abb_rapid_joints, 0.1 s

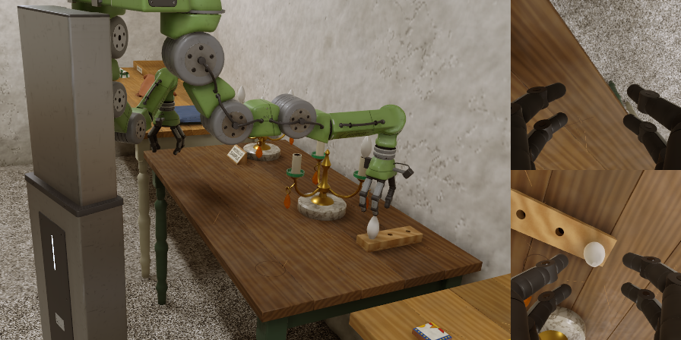R joints 20 30 47 13 144 112 -63, 605 -390 133, -1 1 -100, -99 -11 1, 56, tips 19 -36 147, 18 36 147, -18 36 147, -18 -36 147. L joints 30 -1 37 79 65 -154 -22, 440 406 124, 0 0 -100, -55 83 0, 63, tips 19 40 147, 18 -39 146, -18 -40 147, -18 40 146. Torso joints 737. Base. Camera -618 -1091 722, 67 66 -34, 71 -70 5
T_ROB_R: MoveAbsJ [20.3,30.1,47.3,13.4,143.7,111.9,-63.3], vmax, fine, tool0;
T_ROB_R: g_MoveTo 56.2;
T_ROB_R: Set_thumb [18.7,-36.1,146.8];
T_ROB_R: Set_index [18.4,36.1,146.9];
T_ROB_R: Set_middle [-18.4,36.4,146.8];
T_ROB_R: Set_ring [-18.4,-36.5,146.8];
T_ROB_L: MoveAbsJ [30.3,-1.0,36.6,79.3,65.2,-153.9,-21.5], vmax, fine, tool0;
T_ROB_L: g_MoveTo 63.4;
T_ROB_L: Set_thumb [18.8,39.9,146.5];
T_ROB_L: Set_index [18.4,-39.5,146.4];
T_ROB_L: Set_middle [-18.4,-39.7,146.6];
T_ROB_L: Set_ring [-18.4,39.8,146.4];
Set_torso [737.2];
Set_base [0.0,0.0,0.0];

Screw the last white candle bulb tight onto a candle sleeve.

T_ROB_R: MoveAbsJ [20.3,29.3,44.5,16.8,144.4,110.2,-63.5], vmax, fine, tool0;
T_ROB_R: g_MoveTo 56.3;
T_ROB_R: Set_thumb [18.9,-36.2,146.8];
T_ROB_R: Set_index [18.4,36.0,146.9];
T_ROB_R: Set_middle [-18.4,36.5,147.0];
T_ROB_R: Set_ring [-18.4,-37.2,147.0];
T_ROB_L: MoveAbsJ [30.3,-1.5,37.7,78.6,64.9,-153.5,-21.8], vmax, fine, tool0;
T_ROB_L: g_MoveTo 63.7;
T_ROB_L: Set_thumb [18.8,39.3,146.5];
T_ROB_L: Set_index [18.4,-39.7,146.5];
T_ROB_L: Set_middle [-18.4,-40.0,146.6];
T_ROB_L: Set_ring [-18.4,39.3,146.5];
